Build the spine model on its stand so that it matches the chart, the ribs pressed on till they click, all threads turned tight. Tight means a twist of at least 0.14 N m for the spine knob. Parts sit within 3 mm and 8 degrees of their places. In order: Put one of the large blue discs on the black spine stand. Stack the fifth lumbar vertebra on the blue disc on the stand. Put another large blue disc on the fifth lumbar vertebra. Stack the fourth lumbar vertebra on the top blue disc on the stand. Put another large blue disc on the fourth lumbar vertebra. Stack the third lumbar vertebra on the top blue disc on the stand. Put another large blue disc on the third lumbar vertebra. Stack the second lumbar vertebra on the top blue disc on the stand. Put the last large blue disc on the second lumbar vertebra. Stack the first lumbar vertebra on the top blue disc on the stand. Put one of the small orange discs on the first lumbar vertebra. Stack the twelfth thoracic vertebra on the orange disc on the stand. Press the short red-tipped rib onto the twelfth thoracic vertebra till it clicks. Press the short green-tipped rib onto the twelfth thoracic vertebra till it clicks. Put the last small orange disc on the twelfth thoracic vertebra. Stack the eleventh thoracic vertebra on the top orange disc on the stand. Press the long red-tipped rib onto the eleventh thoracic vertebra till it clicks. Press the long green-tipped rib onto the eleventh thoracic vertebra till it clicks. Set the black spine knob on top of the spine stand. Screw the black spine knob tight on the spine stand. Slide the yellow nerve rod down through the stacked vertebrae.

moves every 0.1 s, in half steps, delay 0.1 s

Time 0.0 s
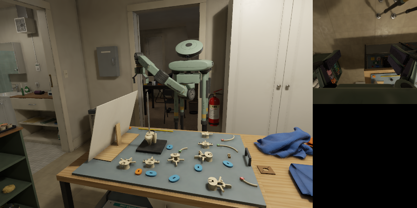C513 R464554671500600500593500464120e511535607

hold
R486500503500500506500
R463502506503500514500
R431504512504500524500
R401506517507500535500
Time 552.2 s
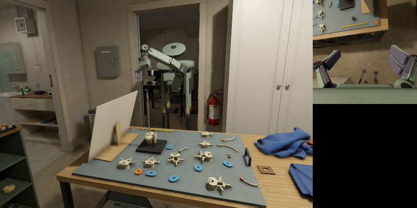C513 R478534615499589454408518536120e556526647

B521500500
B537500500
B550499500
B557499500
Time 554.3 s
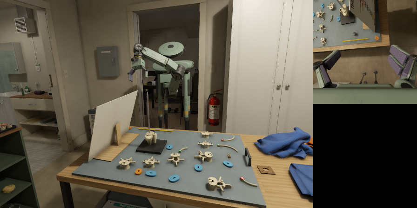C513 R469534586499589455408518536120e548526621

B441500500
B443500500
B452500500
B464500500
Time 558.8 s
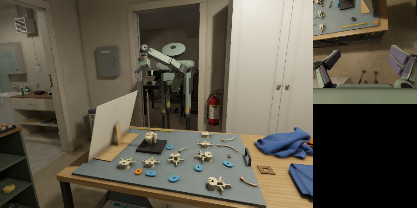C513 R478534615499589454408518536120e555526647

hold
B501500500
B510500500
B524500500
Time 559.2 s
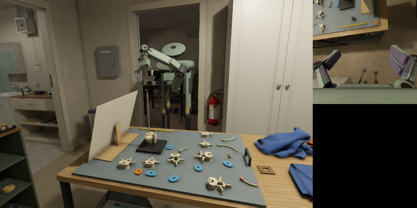C513 R477534614499589454408518536120e555526646

B540500500
B552499500
B559499500
B559499500
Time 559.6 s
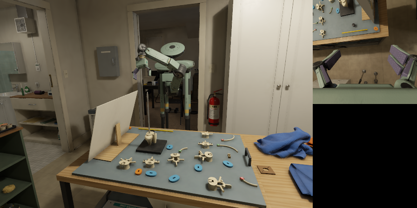C513 R472534595499589454408518536120e549526627

B553500500
B543500500
B529500500
hold
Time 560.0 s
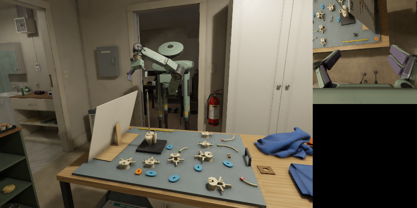C513 R466534577499589455408518536120e544526609

hold
hold
hold
hold
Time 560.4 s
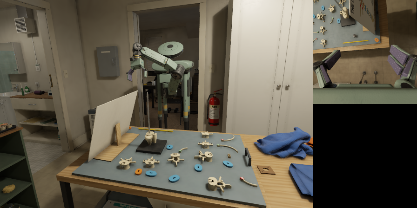C513 R466534578499589454408518536120e544526609

hold
hold
hold
hold
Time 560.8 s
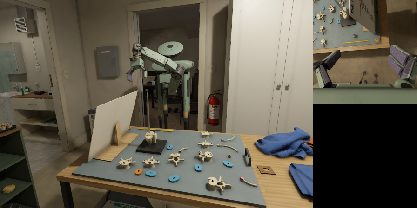C513 R466534577499589454408518536120e544526609

B496500500
B485500500
B469500500
B454500500
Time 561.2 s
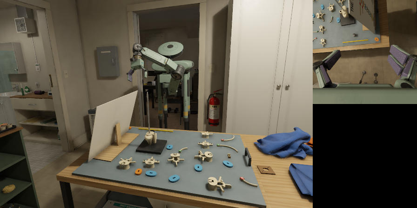C513 R467535580499589455408518536120e544526611

B444500500
B441500500
B441500500
B448500500
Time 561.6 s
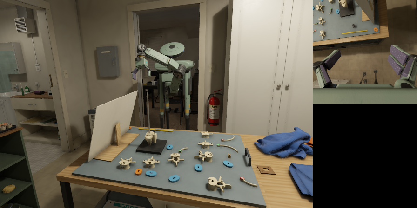C513 R473534602499589454408518536120e550526631

B462500500
B477500500
hold
hold
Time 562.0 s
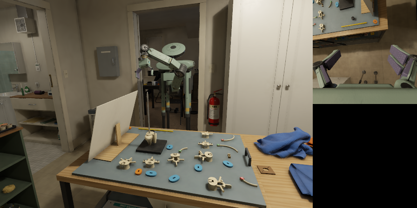C513 R478534616499589454408518536120e555526648

hold
hold
hold
hold
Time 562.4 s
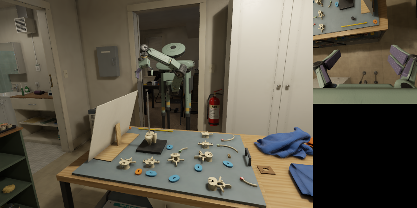C513 R477534616499589454408518536120e555526648

hold
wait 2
B503500500
B512500500
B527500500
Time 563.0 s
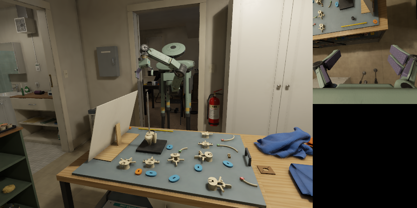C513 R477534615499589454408518536120e555526646

B542500500
B554500500
B560500501
B559499501
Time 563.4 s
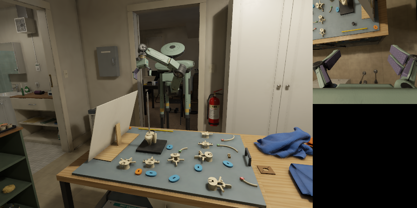C513 R473534601499589454408518536120e551526633

B551499500
B542500500
B527500500
B511500500
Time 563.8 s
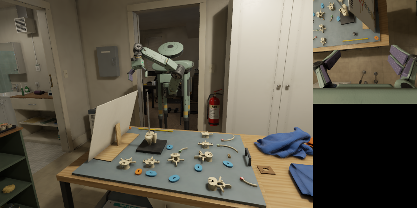C513 R467534580499589454408518536120e544526612

hold
hold
hold
hold
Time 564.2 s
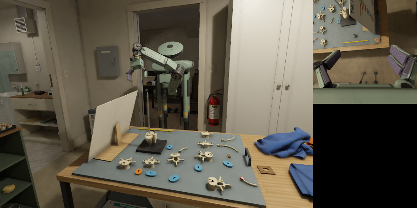C513 R466534578499589454408518536120e544526610

hold
hold
hold
hold
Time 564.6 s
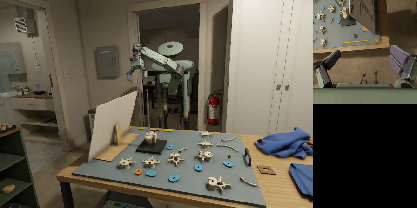C513 R466534577499589454408518536120e544526610

B495500500
B484500500
B468500500
B454500500
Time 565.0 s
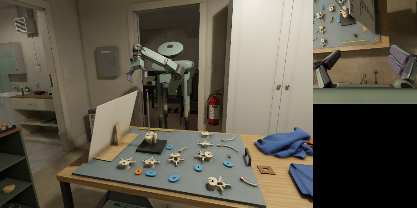C513 R467535580499589455408518536120e545526615

B443500500
B441500500
B443500500
B451500500
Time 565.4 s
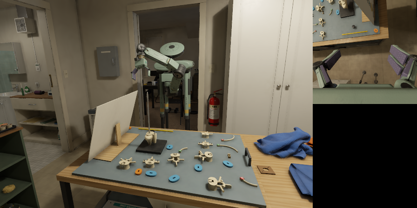C513 R474534603499589454408518536120e552526638

B463500500
B478500500
hold
hold
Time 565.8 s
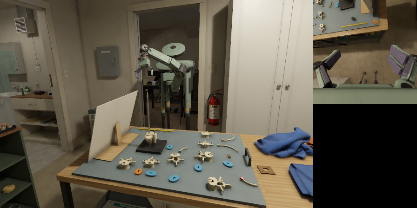C513 R478534617499589454408518536120e555526648

hold
hold
hold
hold
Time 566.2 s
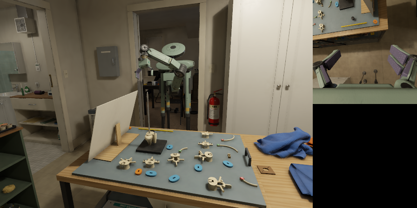C513 R477534616499589454408518536120e555526648

hold
B503500500
B514500500
B529500500
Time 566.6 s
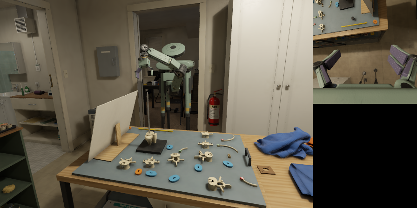C513 R477534614499589454408518536120e554526646

B544500500
B554500500
B558500500
B557500501
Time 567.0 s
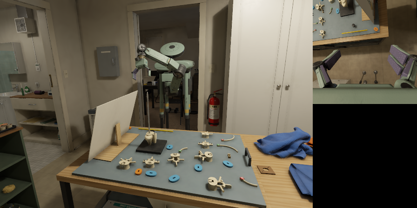C513 R471534594499589454408518536120e549526627

B551500501
B539500500
B524500500
hold
